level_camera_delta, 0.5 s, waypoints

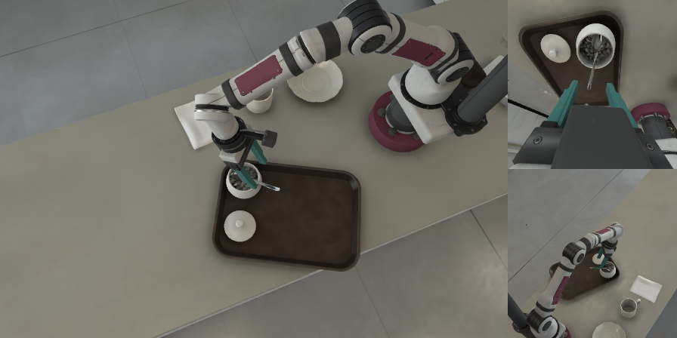R 9 831 321, 33 93 -13, 36 0 93, 53. Camera 967, 0 93 37, 100 0 0

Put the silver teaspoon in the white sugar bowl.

R486445506507500516527
